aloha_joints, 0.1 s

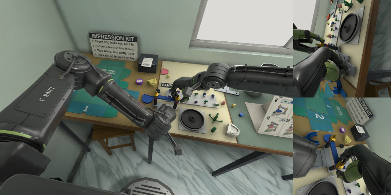R joints 99 36 -113 103 75 -38 31, 501 -67 94, -1 -1 -100, 70 71 -2, 24, tips 14 28 124, 24 66 125, 6 66 125, -10 42 58, -22 41 52. L joints 86 13 -117 119 27 -81 75, 407 -3 28, 29 32 -90, -77 64 -2, 0, tips 12 -41 123, 23 -45 122, 7 -52 124, -10 -41 61, -22 -40 55. Torso joints 446. Base. Camera 98 12 561, 63 11 -77, 17 -98 0
[1.505, 0.223, -2.041, 2.070, 0.479, -1.412, 1.309, 0.00, 0.012, -0.041, 0.123, 0.023, -0.045, 0.122, 0.007, -0.052, 0.124, -0.010, -0.041, 0.061, -0.022, -0.040, 0.055, 1.725, 0.631, -1.980, 1.801, 1.300, -0.660, 0.537, 0.25, 0.014, 0.028, 0.124, 0.024, 0.066, 0.125, 0.006, 0.066, 0.125, -0.010, 0.042, 0.058, -0.022, 0.041, 0.052, 0.446, 0.000, 0.000, 0.000]

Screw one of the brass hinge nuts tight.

[1.489, 0.222, -2.060, 2.063, 0.473, -1.405, 1.312, 0.00, 0.012, -0.044, 0.122, 0.026, -0.053, 0.126, 0.006, -0.051, 0.124, -0.010, -0.041, 0.060, -0.021, -0.040, 0.054, 1.677, 0.640, -1.922, 1.697, 1.654, -0.642, -0.039, 0.25, 0.014, 0.027, 0.124, 0.024, 0.066, 0.125, 0.006, 0.067, 0.125, -0.010, 0.042, 0.058, -0.022, 0.041, 0.052, 0.446, 0.000, 0.000, 0.000]
